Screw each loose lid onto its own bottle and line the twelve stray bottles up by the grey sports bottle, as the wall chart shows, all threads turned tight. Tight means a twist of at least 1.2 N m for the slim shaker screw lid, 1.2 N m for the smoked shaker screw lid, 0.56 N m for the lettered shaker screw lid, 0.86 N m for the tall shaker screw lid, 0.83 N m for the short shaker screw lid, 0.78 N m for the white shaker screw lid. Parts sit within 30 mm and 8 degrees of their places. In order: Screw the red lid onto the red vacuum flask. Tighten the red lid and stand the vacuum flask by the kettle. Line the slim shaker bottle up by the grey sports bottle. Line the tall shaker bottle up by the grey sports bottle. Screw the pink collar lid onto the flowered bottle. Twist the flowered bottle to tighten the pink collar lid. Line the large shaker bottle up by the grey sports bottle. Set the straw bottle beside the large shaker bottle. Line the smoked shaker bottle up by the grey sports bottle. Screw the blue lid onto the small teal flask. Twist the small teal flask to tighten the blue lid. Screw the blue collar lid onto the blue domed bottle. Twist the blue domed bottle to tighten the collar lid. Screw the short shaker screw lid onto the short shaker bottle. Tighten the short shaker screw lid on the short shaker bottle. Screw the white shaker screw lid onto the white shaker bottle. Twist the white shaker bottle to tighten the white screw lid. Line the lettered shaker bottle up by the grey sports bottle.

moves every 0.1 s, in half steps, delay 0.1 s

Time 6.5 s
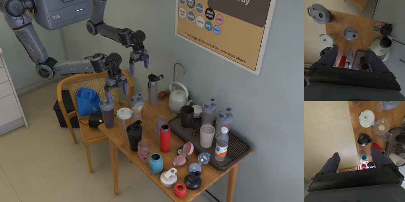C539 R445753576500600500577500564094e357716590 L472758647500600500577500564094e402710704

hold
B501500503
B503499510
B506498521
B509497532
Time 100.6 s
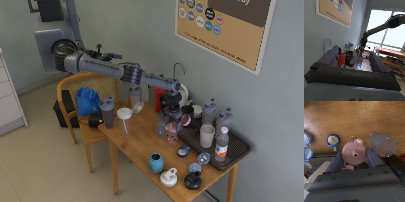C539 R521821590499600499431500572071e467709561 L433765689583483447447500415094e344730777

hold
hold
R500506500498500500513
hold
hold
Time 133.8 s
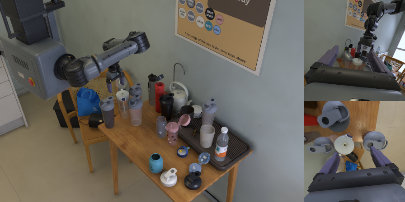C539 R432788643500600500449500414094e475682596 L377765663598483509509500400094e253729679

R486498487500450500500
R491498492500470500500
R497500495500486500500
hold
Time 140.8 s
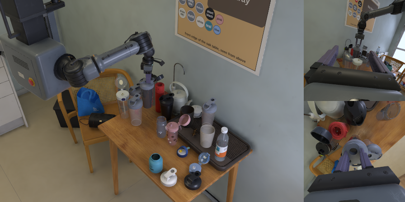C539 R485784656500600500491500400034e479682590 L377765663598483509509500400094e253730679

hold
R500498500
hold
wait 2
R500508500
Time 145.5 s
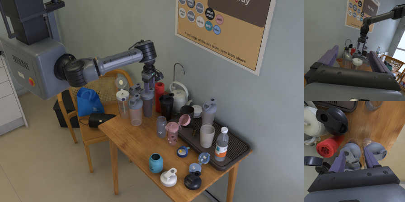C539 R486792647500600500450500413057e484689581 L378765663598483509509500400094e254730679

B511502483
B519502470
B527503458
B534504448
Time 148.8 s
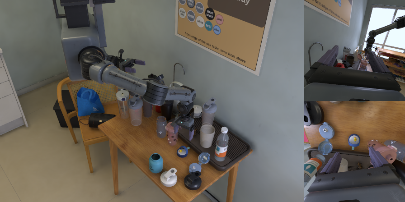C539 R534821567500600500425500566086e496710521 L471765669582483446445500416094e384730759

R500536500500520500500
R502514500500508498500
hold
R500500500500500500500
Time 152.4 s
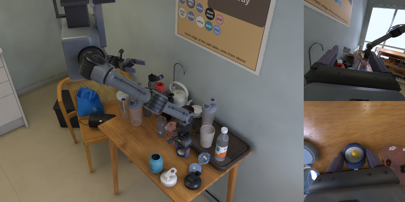C539 R534852567500600500436500577066e496728533 L471765669582483446445500416094e384730759

R500438498
R500416500e501446464
R498402500500496500500e500438461
R486400497500484500500e496434458
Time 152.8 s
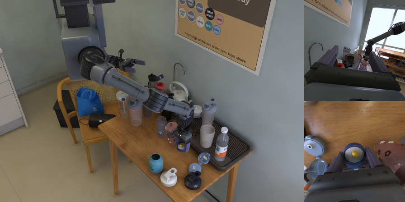C539 R534838567500600500436500577066e496719526 L471765669582483446445500416094e384730759

R468406496500466502500
R448424494500440502500
R434448493500418502500
R426470491500408502500
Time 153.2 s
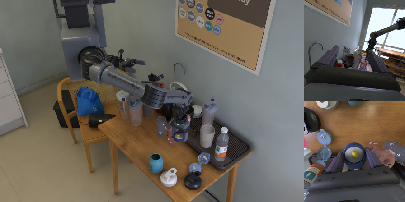C539 R527818566500600500418500557066e493706516 L471765669582483446445500416094e384730759

R426484491500406500500e478474467
R426494491500406500500e478484469
R426500491500408502500e474506468
R426506493500416502500e475510471
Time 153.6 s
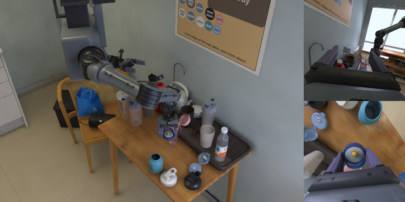C539 R509813563500600500402500480066e487701506 L471765669582483446445500416094e384730759

R430508492500428500500e475514474
R446508493500450500500e476518477
R466506495500472500500
R484502499
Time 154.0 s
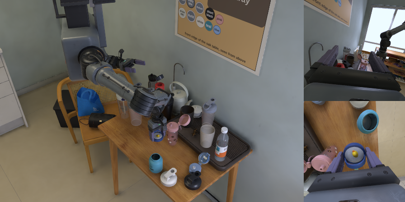C539 R496815562500600500420500440066e483704502 L471765669582483446445500416094e384730759

hold
hold
hold
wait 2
R500500500500498500500
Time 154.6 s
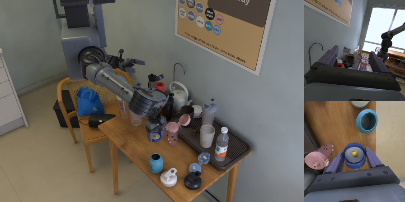C539 R494815562500600500423500436066e482704502 L471765669582483446445500416094e384730759

hold
hold
R500502492
R500504480503500496500
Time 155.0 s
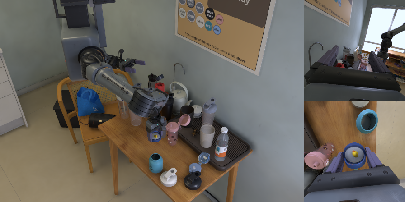C539 R494815561500600500424500435066e482704501 L471765670582483446445500416094e384730759

R498508461507500493500
R495512444510500490500
R493514431515498485500
R495514424518498481500
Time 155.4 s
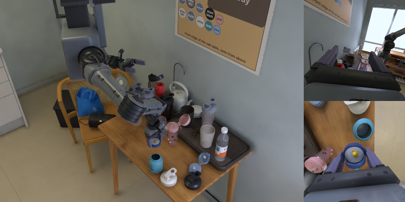C539 R494818550508599508425511435066e465704488 L471765670582483446445500416094e384730759

R496516428514498482500
R497518442509498485500
R498522467506498491500
R499526484503500496500
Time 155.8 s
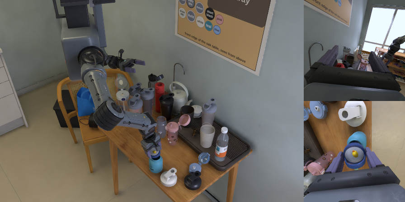C539 R493821538517597516427523436066e450703481 L471765669582483446445500416094e384730759

R501524494
R502518500
R502512500
R502508500
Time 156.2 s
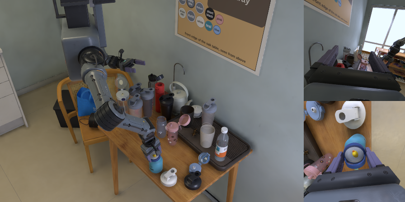C539 R493826537518597516427524436066e450704481 L471765669582483446445500416094e384730759

R504506503
R505504505
R509502508
R511500508500500502500
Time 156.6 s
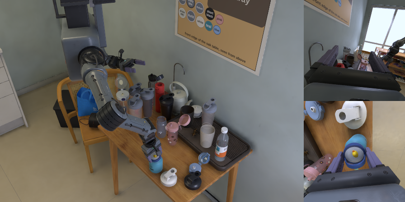C539 R494827538518597516427524436066e453705482 L471765669582483446445500416094e384730759

R507502505494500509500e522510511
R505504505487500516500
R501506504484500519500
R504504503482500519500
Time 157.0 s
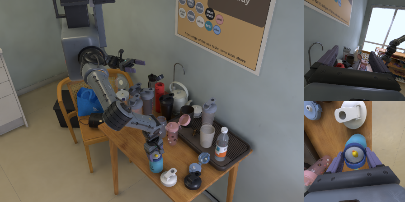C539 R495828539508599508425512434066e461707486 L471765669582483446445500416094e384730759

R502502500485500515500
R500502498492500511500
R498502498497500505500
hold
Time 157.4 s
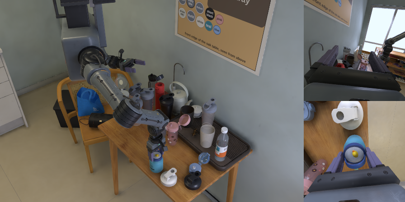C539 R496829538499600501425500434066e468709490 L471765669582483446445500416094e384730759

hold
hold
R500506500
R498512500
R496512499
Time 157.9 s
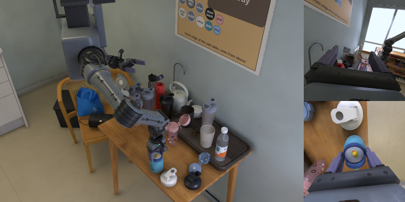C539 R496829539500600501425500434066e468709491 L471765669582483446445500416094e384730759

R496516499500502500500
R498516498500518500500
R498516498500540500500
R496516497500566500500
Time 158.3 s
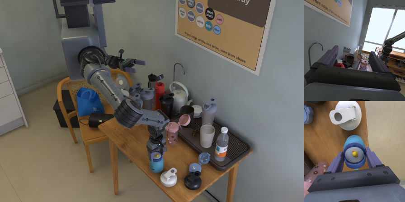C539 R496829539500600501416500445066e468709491 L471765669582483446445500416094e384730759

R496516497500584500500
R496518497500592500500
R496518497500594500500
R496516497500592500500e502506502
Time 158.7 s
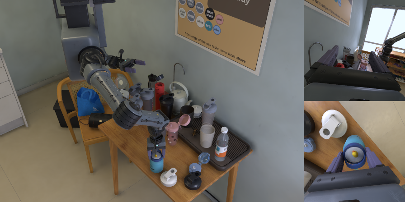C539 R496829539500600501400500508066e466711490 L471765669582483446445500416094e384730759

R496516497500592500500e502506502
R498516498500594500500e500510502
R496516497500594500500e500510502
R496516497500594500500
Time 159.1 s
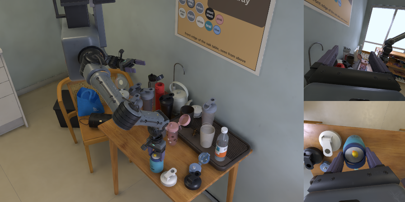C539 R496829539500600500423500564066e466711490 L471765669582483446445500416094e384730759

R497516495500590500500
R497516495500574500500
R497516495500552500500
R495516497500528500500
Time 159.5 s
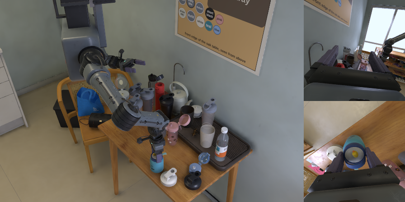C539 R496830539501600500476500597066e465712490 L471765669582483446445500416094e384730759

R495516497
R495516497500504500500
hold
hold
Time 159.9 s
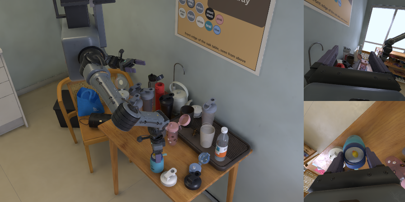C539 R496830539501600500480500598066e465712490 L471765669582483446445500416094e384730759

R495506497
R495492497500500500500
R495470497500496500500
R502446502500488500500
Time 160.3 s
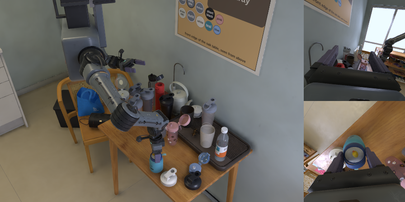C539 R495827538501600500479500598066e463711488 L471765670582483446445500416094e384730759

R504432523500470500500
R505426546500450500500
R508428563500432500500e535482519
R509432569498420502500
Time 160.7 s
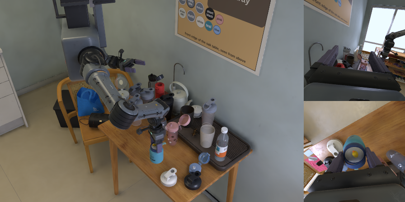C539 R496811547501600501446500584066e466707489 L471765669582483446445500416094e384730759

R509432569498414500500
R507432569500412500500
R505430568500410500500e553478541
R509430569500410500500e560452547
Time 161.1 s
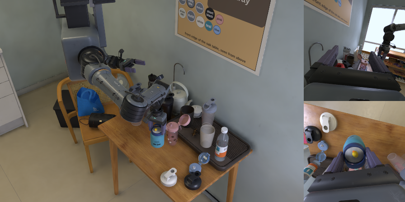C539 R497798560501600500408501540066e474705494 L471765669582483446445500416094e384730759

R508432571500410500500e564428558 Le502500500
R507432569500410500500e557412562
R507432569500412500500e547416562
R507432567498412500500e540424567
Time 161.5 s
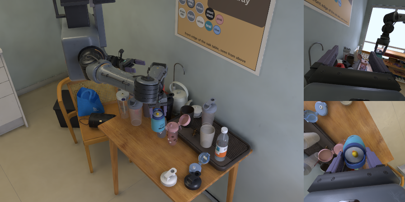C539 R499781578501600500407501463066e489686510 L471765669582483446445500416094e384730759

R507432569500410500500e529426567
R508430571500410500500e521422569
R509430569500410500500e513430566
R507432569500410500500e510444563
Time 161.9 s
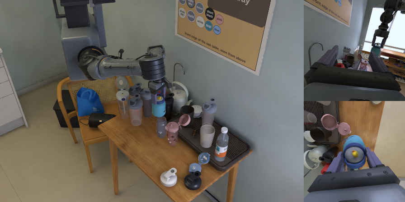C539 R500767591501600500445500417066e494673521 L471765669582483446445500416094e384730759

R505432568500410500500e505448556 L507498493502504500500
R507430569500410500500e500448559 L519498487504508503500
R509430569500410500500e496450560 L537494477505516507500
R507432569500410500500e492452558 L550492463507528507500
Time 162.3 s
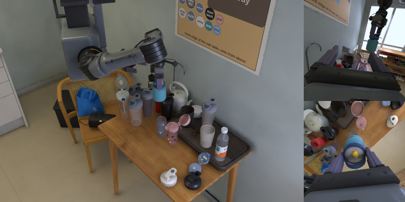C539 R501750608501600500519500402066e494658538 L476764666579486440440500420094e387729760

R506436562500410500500e489454553 L563490451509542508500
R505444554500410500500e486458548 L568488444508554510500
R505462538500410500500e487468534 L566486444507560507500
R504476523500410500500e487476522 L562484443502562502500
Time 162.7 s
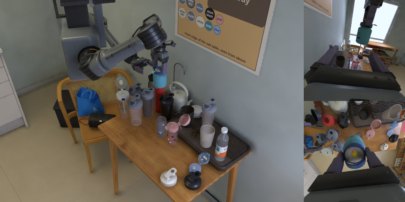C539 R502738620501600500578499437066e492649549 L490762655552493415415500448094e401731759

R500488508500410500500e488480510 L558482436494562499500
R502496500500410500500e489484504 L551478427490558498500
R500500498500410502500 L536476413488548498500
R500500500500410502500 L517476405488536500500
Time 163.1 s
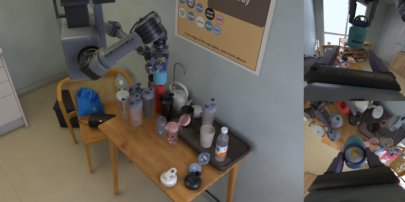C539 R502737621501600500600499492066e490646550 L500757642515487402401500484094e421738752

R500500500500410500500 L504482409492520500500
R500500500500412500500 L502486417
R500500500500422500500 L502488431
R500498500500434500500 L501490445
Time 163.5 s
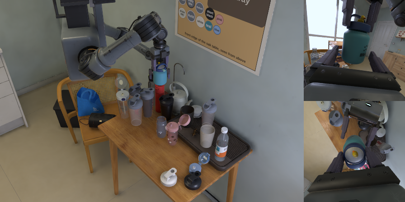C539 R502737621500600500583500556066e488644551 L502753622502482402400500498094e437744740

R500498500500454500500 L500494461
R500498500500474500500 L499496473
R500500500500488500500 L500498488
L501498496
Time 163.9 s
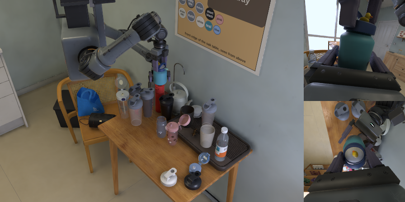C539 R502737621500600500562500579066e487642551 L502752614503482402400500497094e441746735

hold
hold
L500500502500500500460
L500500502500500500460
L500502500500500500460
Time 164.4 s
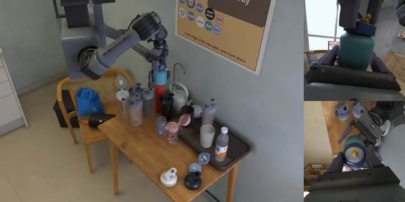C539 R502737621500600500562500579066e487642551 L502752614503483402400500497094e441746735

hold
hold
L500500500500500500460
R502498500 L500498500500500500490
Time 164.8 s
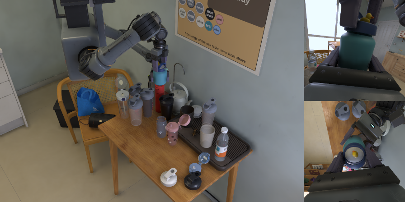C539 R502737621500600500562500579066e487642551 L502752614503483402400499497077e441746735

L500498500500500498490
R502498500500502500500 L500500500500500498490
R500500500500518500500 L500500500500498500500
R500500500500540500500 L500500500500494500500
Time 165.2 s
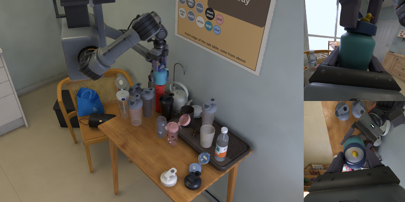C539 R502737621500600500564500577066e487642551 L502752614503483402400500497077e441746735

R500498500500566500500 L502500500500488498500
R500498500500586500500 L504500499500484498500
R500498500500594500500 L504500499500482500500
R500500500500596500500 L504500501500482500500
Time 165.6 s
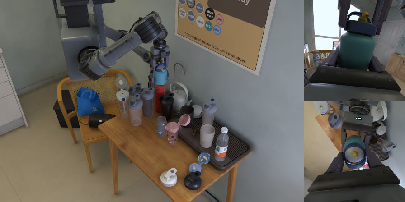C539 R502737621500600500594500534066e489645550 L503752614512483402401500488077e438748736

R500498502500598500500e508512500 L504500501500482500500
R500498502500598500500 L506498501500482500500
R500498502500596498500e497496504 L506498501500482500500
R500500502500596498500e493492503 L506500501500484500500
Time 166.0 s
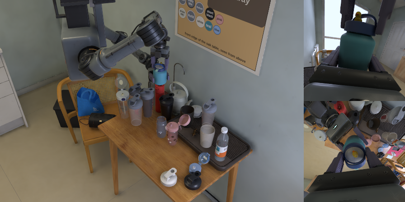C539 R502737621500600500588500453066e491648550 L504752615527483405404500473077e432751737

R500500500500596500500 L504500499500484500500
R500498500500598500500e504506499 L504498501500482500500
R500498502500598500500e496492501 L504498501500482500500
R500500502500596500500 L506500501500484500500
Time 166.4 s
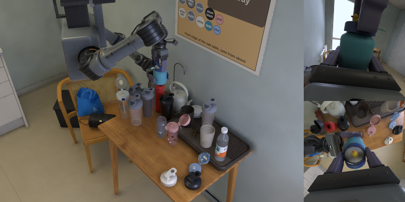C539 R502737621499600500533500406066e491647550 L505751615539482410408500460077e428754736

R500500502500596500500e505508497 L504500501500484500500
R500498502500596500500e498498498 L506498501502482500500
R500500502500598500500e496492499 L504500501502482500500
R500500500500598500500 L504500499500482500500
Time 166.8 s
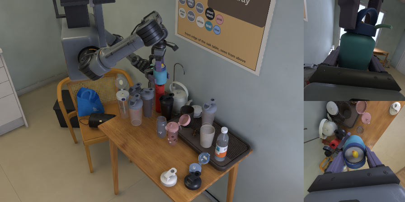C539 R502737621499600500461500408066e491648550 L506751616550482415414500449077e425756735

R500500500500598500500e507510497 L504500499500484500500
R500500502500594500500e496494499 L504500501502484500500
R500498502500578500500e492490500 L504498501502486500500
R502498500500560500500 L504498501502488500500
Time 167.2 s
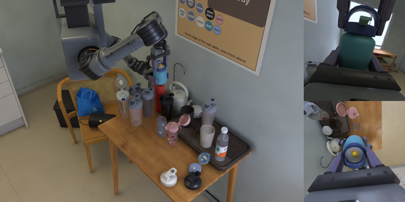C539 R502737621499600500413500451066e491647550 L506751616558482421419500441077e422759734

R502498500500538500500 L506500499502488500500
hold
R502500502502512498500
L504500501
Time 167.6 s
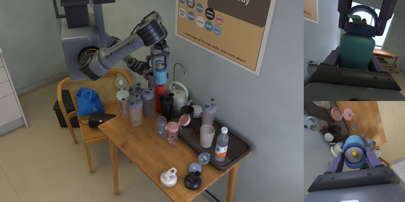C539 R502737621500600500407500462066e491648550 L506751616559482421420500440077e422759733

R502498502
R502498500500510500500 L504498499502490500517
hold
L504500499
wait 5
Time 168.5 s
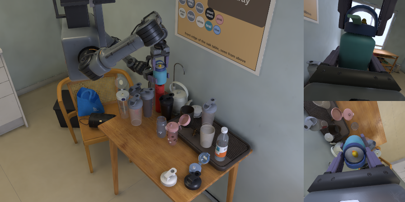C539 R502737621500600500407500463066e491648550 L506751616559482421420500440077e422759733

hold
L500500500500496500500
hold
hold
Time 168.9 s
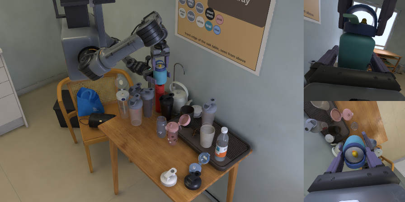C539 R502737621500600500406500467066e491648550 L506751616562483423422500437094e422760733

hold
L495502507
L487504516
L475508534
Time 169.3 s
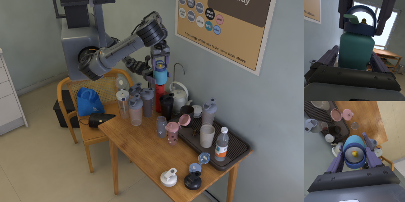C539 R502737621500600500406500467066e491648550 L505752617562483424422500437094e420760734

R500500500 L464510548
R497508495 L451514563500498500500
R492522488500502500500 L442516574500496500500
R485542474500506500500 L441520580500490500500
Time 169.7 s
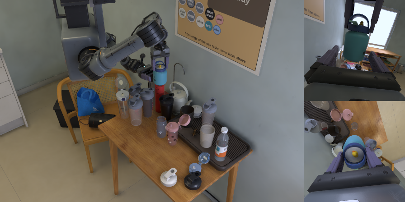C539 R501740620500600501406500467066e492650548 L495755631563483425423500436094e407753745

R479560463500508500500e512526472 L445522583502484500500
R473574454500512500500e513534466 L449522583500480500500
R469582449500514500500e515542464 L452524586500478500500
R470588447500516500500e517548467 L452526588500478500500
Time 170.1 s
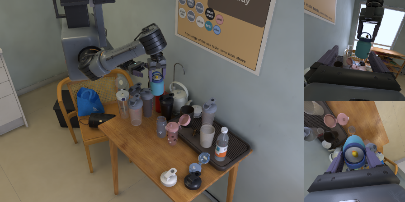C539 R497753612500600501403500474066e494655543 L484759647572484433432500427094e395744752

R472588447500516500500e517552469 L454522587498478500500
R471590449500516500500e515558475 L460520576498482498500
R473592452500514500500e514560480 L468518559498488498500
R476592456500512502500e513562484 L478514540498492498500
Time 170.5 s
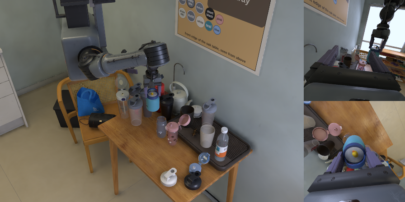C539 R490776599500600501401501487066e499670535 L473764666581483444443500418094e383732758

R479594461500510502500e513578478 L487508524
R482598466500506500500e511594478 L496504511500498500500
R487600475500504500500e507598483
R493594486e504592489
